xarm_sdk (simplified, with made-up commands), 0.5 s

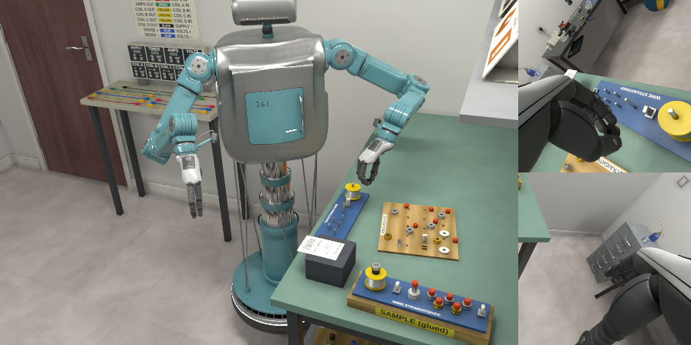R 492 -283 1021, 0 0 -100, 100 0 0, 96, tips 15 -12 123, 21 106 124, 4 106 125. L 363 260 944, 0 0 -100, -49 87 0, 14, tips 15 -32 124, 24 -60 125, 6 -61 124. Base. Camera 1696 -190 1778, -87 6 -49, 12 99 -7
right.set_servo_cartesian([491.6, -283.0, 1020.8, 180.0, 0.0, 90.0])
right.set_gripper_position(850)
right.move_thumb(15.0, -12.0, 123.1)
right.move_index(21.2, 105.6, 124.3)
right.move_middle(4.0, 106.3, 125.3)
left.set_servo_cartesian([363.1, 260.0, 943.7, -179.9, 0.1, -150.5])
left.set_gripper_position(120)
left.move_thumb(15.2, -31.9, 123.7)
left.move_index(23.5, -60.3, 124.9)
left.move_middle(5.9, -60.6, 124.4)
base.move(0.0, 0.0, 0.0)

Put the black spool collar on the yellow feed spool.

right.set_servo_cartesian([491.7, -282.8, 1020.7, 180.0, 0.0, 90.0])
left.set_servo_cartesian([292.3, 233.0, 934.4, -180.2, -0.1, -165.2])
left.set_gripper_position(1)
left.move_thumb(15.4, -37.9, 122.7)
left.move_index(23.6, -57.9, 124.2)
left.move_middle(5.8, -57.1, 123.0)
base.move(0.0, 0.1, 0.0)
